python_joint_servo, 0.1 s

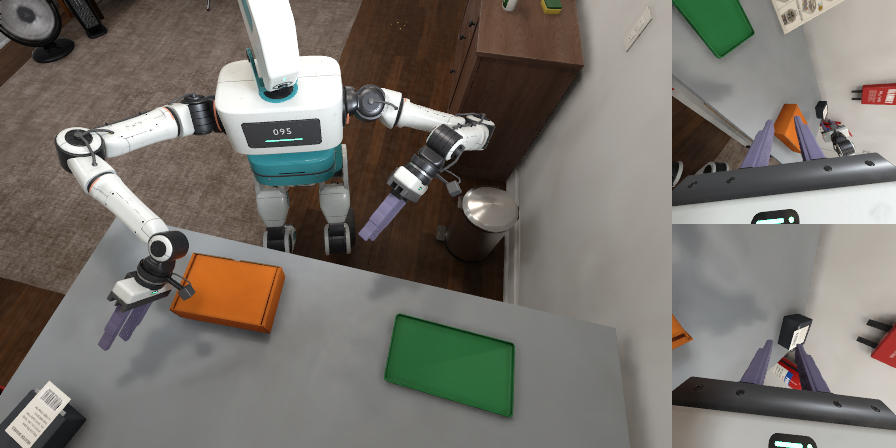R joints 120 40 -125 97 -126 84 3, 632 -385 137, 58 -60 -55, 52 -24 82, 42. L joints 50 73 -17 124 104 -69 -91, 450 201 216, 51 -65 -56, 38 -42 83, 38. Torso joints 212. Base. Camera 824 123 934, -49 0 -87, 6 100 -3
right.servo_j([2.100, 0.702, -2.176, 1.695, -2.196, 1.463, 0.054])
right.gripper.move(0.042)
left.servo_j([0.878, 1.269, -0.302, 2.165, 1.823, -1.200, -1.595])
left.gripper.move(0.038)
torso.move(0.212)
base.move(0.000, 0.000, 0.000)

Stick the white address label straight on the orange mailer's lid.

right.servo_j([2.043, 0.685, -2.198, 1.529, -2.237, 1.432, 0.040])
left.servo_j([0.878, 1.269, -0.303, 2.164, 1.823, -1.200, -1.596])
